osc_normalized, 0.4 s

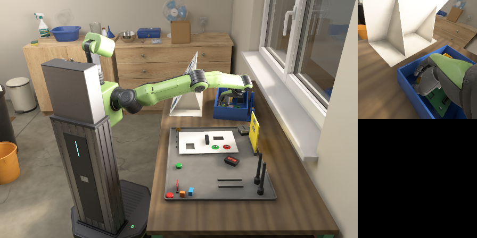R 443 -531 47, -25 19 -95, 73 68 -5, 28, tips 16 27 124, 24 69 125, 7 71 126, -10 40 66. Base. Camera -1001 -915 825, 79 36 -49, 40 -92 -2

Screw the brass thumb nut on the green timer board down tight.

[0.061, -0.018, 0.000, -0.044, -0.030, -0.041, 0.37, -0.008, -0.012, 0.005, 0.000, 0.000, 0.000, 0.000, 0.000, 0.000, 0.000, 0.000, 0.000, 0.000, 0.000, 0.000]
